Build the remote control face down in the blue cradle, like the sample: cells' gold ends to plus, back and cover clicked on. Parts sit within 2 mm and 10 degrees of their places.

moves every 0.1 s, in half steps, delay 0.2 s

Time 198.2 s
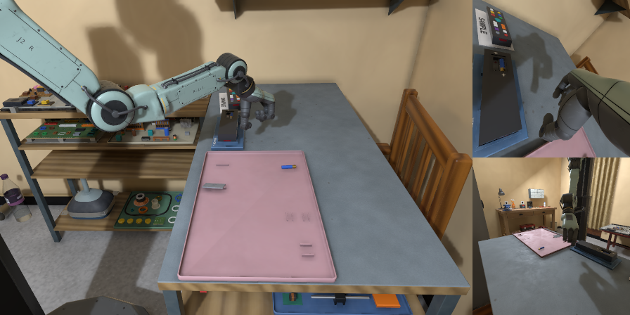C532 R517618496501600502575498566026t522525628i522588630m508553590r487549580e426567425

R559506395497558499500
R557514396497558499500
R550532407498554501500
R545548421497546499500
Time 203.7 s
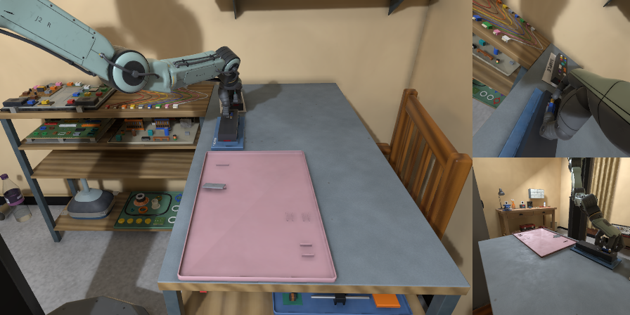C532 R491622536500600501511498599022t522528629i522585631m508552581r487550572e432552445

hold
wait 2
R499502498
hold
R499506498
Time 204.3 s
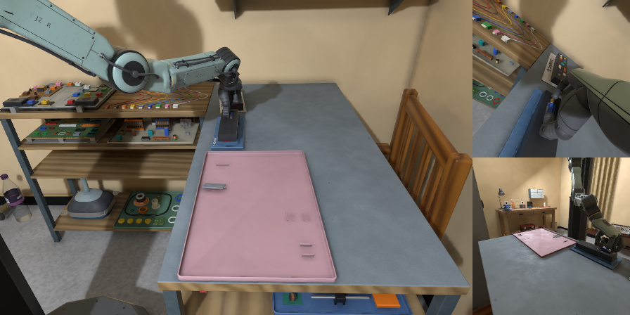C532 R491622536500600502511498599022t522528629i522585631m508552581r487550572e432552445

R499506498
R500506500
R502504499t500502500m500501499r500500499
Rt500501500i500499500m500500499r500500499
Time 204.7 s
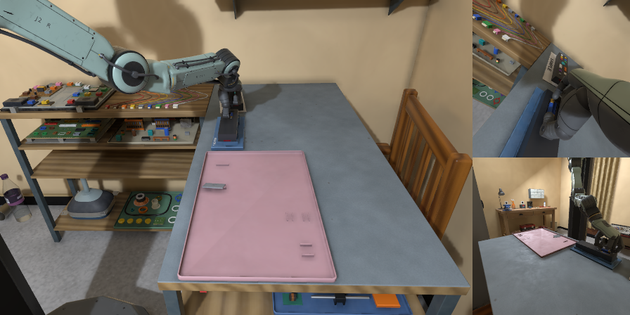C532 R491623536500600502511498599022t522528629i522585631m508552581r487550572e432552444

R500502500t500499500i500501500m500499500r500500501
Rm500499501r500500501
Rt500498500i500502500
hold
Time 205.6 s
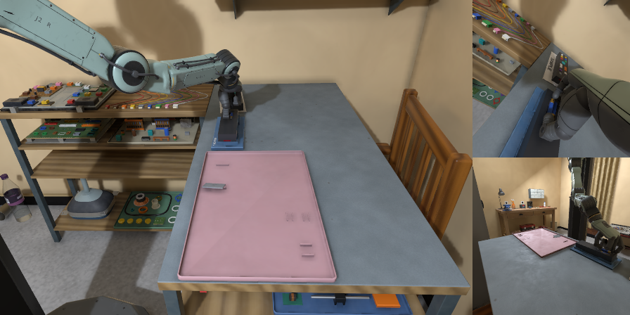C532 R491624536500600502511498599025t522525629i522587631m508552582r487549573e433552445

Rm500501504
R500496500r500500502
R500492500t500502500i500498500m500500502r500500501
Rt500505500i500495500
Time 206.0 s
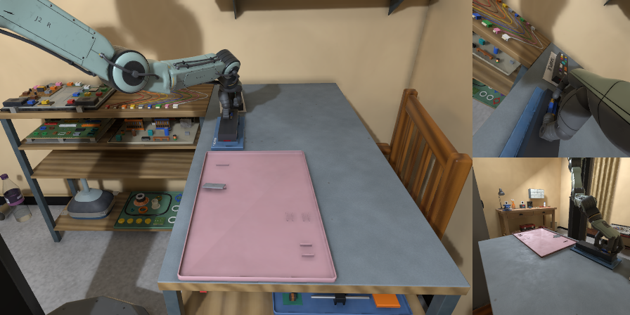C532 R491624536500600502511498599025t522525629i522587631m508552588r487548579e433552445

R500498500t500509500i501491500
Rt500511500i501490500
Ri501489500
R502500499500498500500t500506500i500495500
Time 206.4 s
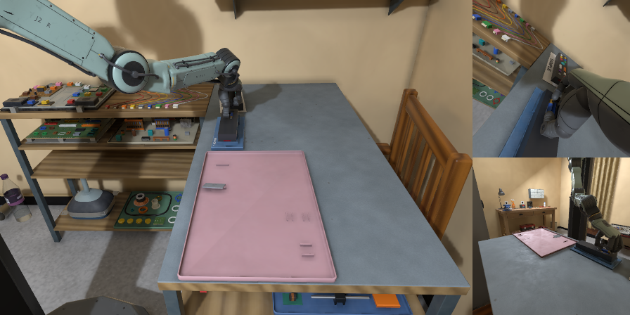C532 R491623536500600502511498599015t522532629i523580631m508552590r487548579e432552445

Rt500504500i501495500
Ri500499500
Rt501500498i502492497m500500498r500500499
R500500500500498500500t502511493i503483491m500500496r500500497
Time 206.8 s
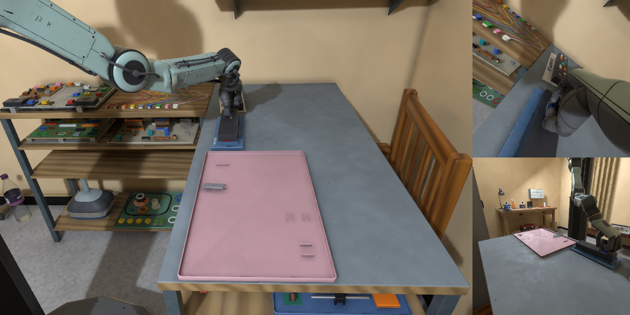C532 R492623536500600502510498599003t522540629i524572631m508552590r487548579e433551445

Rt503521487i505477485r500500496
Rt499498502i499506503m500500502r500500502
R501498502t499496504i498508505r500500503
R501498502500498500500t499496504i498509505
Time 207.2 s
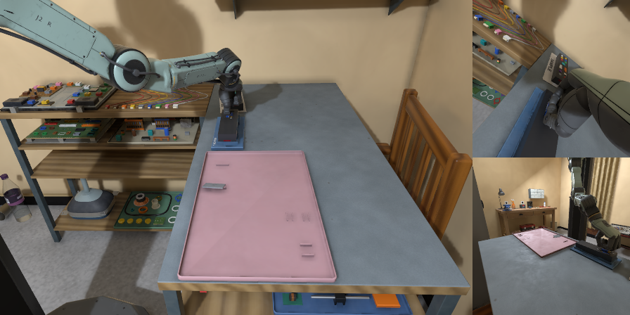C532 R492623536500600502509498600000t524546625i526561626m508552586r487548576e433551445

R500500500
R502502499
R502504499
R500508500
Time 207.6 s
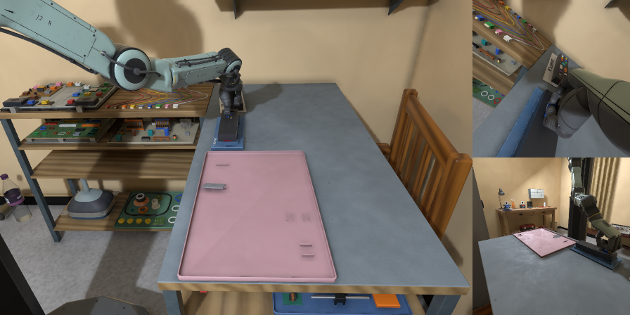C532 R492623536500600502508498600000t522542629i524570631m508552590r487548580e434550445

R500514500
R500520500
R499522498i500501501
R497524499
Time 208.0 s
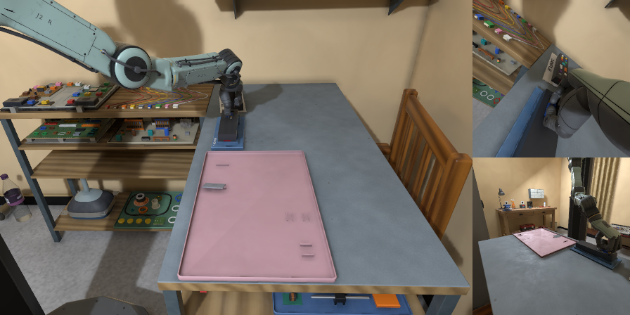C532 R492624536501600502508498600000t522543628i524569630m508552590r487548580e434550446

R497526497i500502501
R497524497
R497526497
Rt499499502i499502502
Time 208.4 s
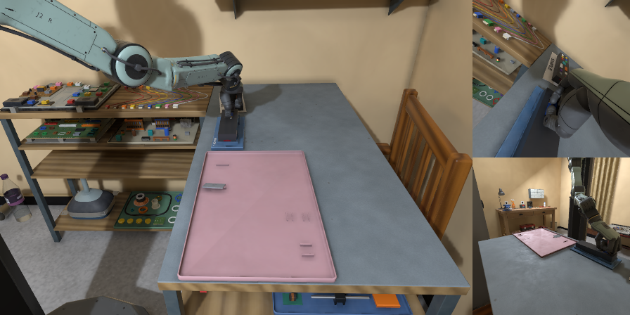C532 R492625537501600503508497600000t522543628i525569629m508552590r487548580e435549446

hold
Ri499503503
R497522497t500496503i499506503
R497516497t500495503i499507503
R497508497t500494503i498508503
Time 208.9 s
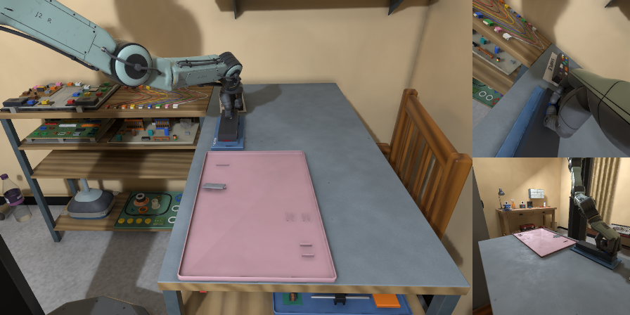C532 R492625537501600503508497600000t522543628i524569630m508552590r487548580e435548446

R497498499t500493503
R497488499t500494502i498507502
R497484499498500501500t500496501i499504501
R498486501t500501499i500499499
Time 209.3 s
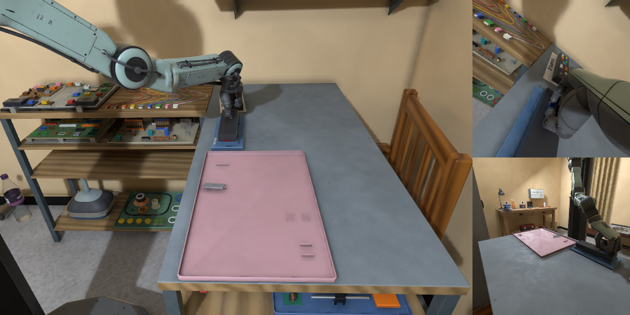C532 R492624536500600502508498600007t522538630i523576632m508552590r487548580e434550446

R500492500t500503498i501496498
R500498500i501495498
hold
hold
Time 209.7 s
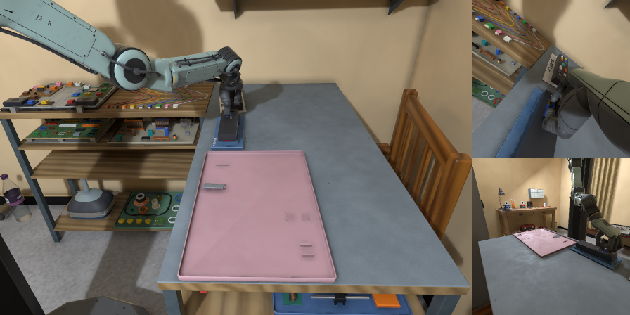C532 R492622536500600502508498600006t522538629i524575631m508552590r487548580e434550445

hold
R499488492t500495500i499506500
R498480482498500501500t500491500i499509500
R495484455496502499500
R493492430494504500500
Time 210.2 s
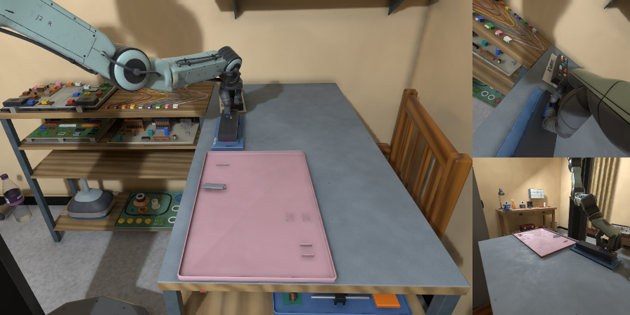C532 R492621536500600502508498600006t522539629i524574630m508552590r487548580e433551445

R492496408492506501500
R491498393491506499500
R488502386489506499500
R487502384487508500500
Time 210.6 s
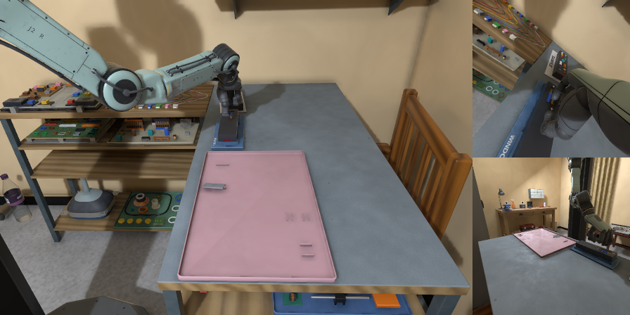C532 R491618522501600498511502599017t522531629i523582630m508552590r487548580e428561435

R489502381487508500500
R489502381488506502500
R489502381488506502500
R489502381487508500500
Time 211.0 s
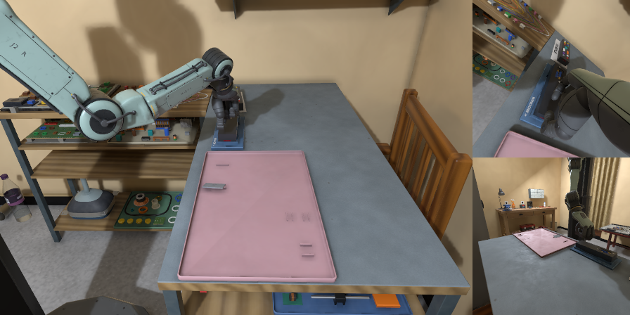C532 R488618496502600491517509598018t522530629i523582630m508552590r487548580e418572421

R489502381487508500500
R489502383488506502500
R489508381486506503500
R489516383486506503500
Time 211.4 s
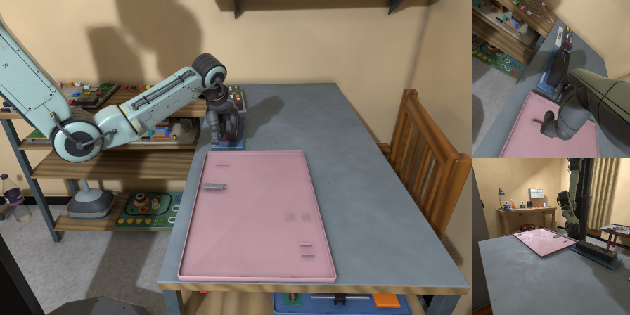C532 R486618470501599483522516596018t522530629i523582630m508552590r487548580e410578409

R491532393488506502500
R492548410490506501500
R494546439492504501500
R497534467
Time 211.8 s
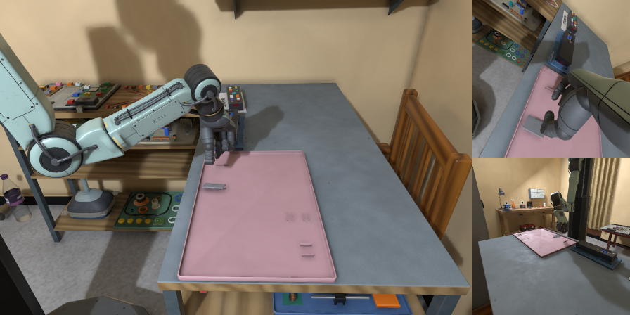C532 R483622445499597475526524593018t522530629i523582630m508552590r487548580e403581401

R500518487
hold
R500502500
hold
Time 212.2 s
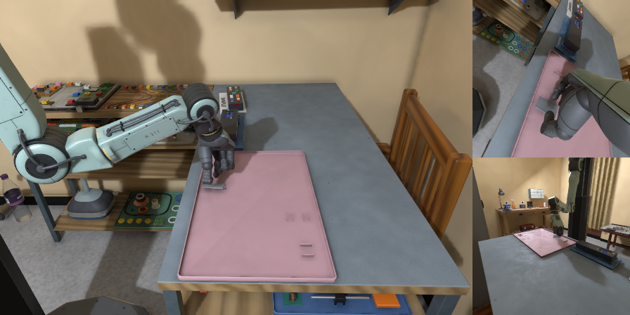C532 R483629435498596472528527592018t522530629i523582630m508552590r487548580e399582398

hold
R502502499504500499500
R504508499508498497500
R502514499508498497500
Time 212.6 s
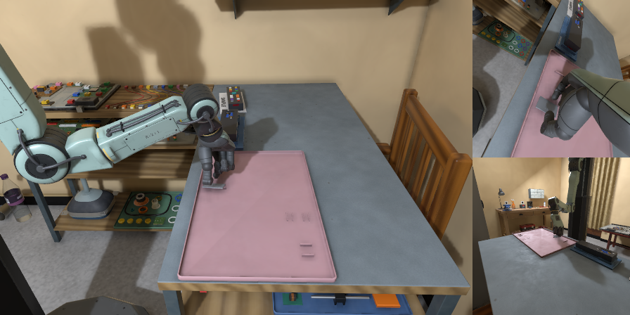C532 R482629435498596472528527592018t522530629i523582630m508552590r487548580e399582398

R500518500
R500516500
R500512500
R500508500
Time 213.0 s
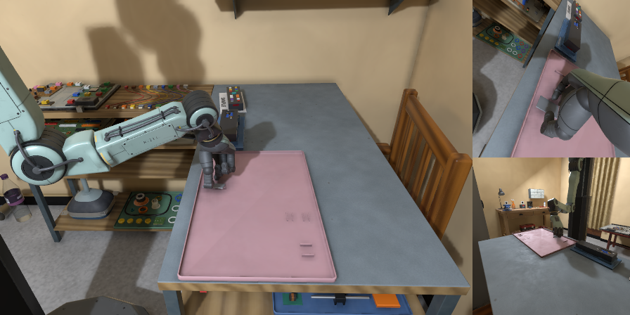C532 R483632436500597476527523593018t522530629i523582630m508552590r487548580e398582397

R500504500
R500502500
Rt500502500i500498500
Rt500505500i500495500
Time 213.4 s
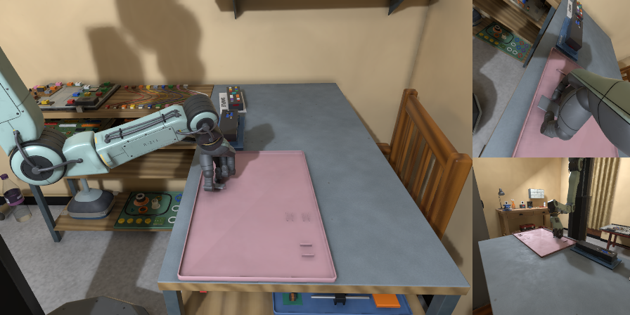C532 R483634436500597476527523593017t522530629i523582630m508552590r487548580e397582397

Rt500508500
Rt500503500i500495500
Rt500500499i500498499m500500499
Rt501502498i501496498m500500496r500500497
Rr500500496
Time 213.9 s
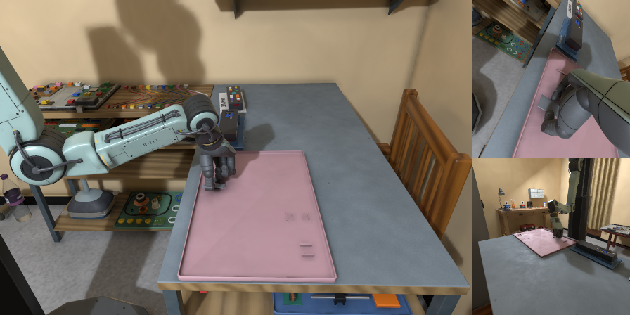C532 R483634436500597476527523593013t522533630i523580631m508552590r487548580e397582397

Rt500504499m500500496
Rm500500496r500500496
Rm500500496
Ri500496499m500500496r500500497
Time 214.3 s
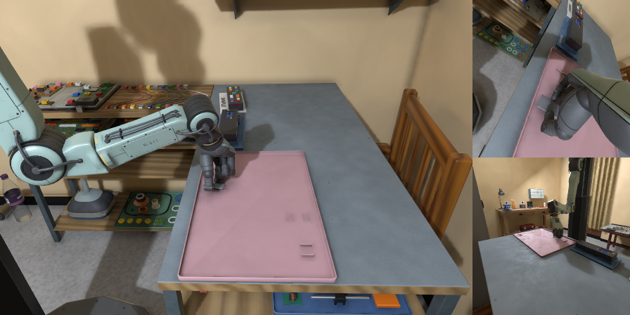C532 R483634436500597476527523593014t523532629i523579630m508552586r487548576e397582397

R500500500m500500496r500501497
R500492500
R500482500t500504498m500501498r500501498
R501472508500504500500
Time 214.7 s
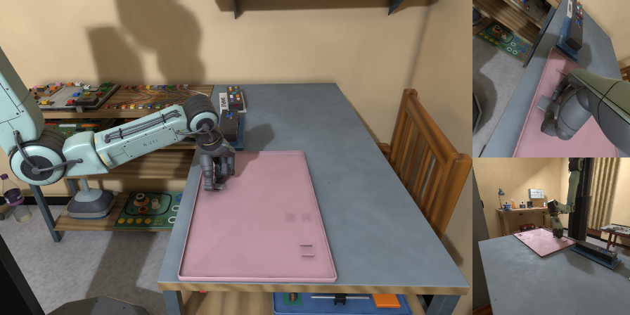C532 R483634436500597476527523593014t522532629i523579630m508553580r487549572e397582397

R501466523502510499500m500501499r500502498
R507452552504522499500
R510440579506532500500
R511452600508540499500
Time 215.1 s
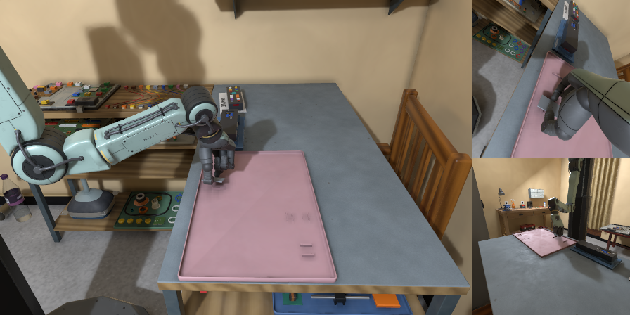C532 R483628438500597477531522593014t522533629i523579631m508553578r487550570e398582398

R513472612509546497500
R513488616511546494500
R513496616511546494500
R512500614511548494500
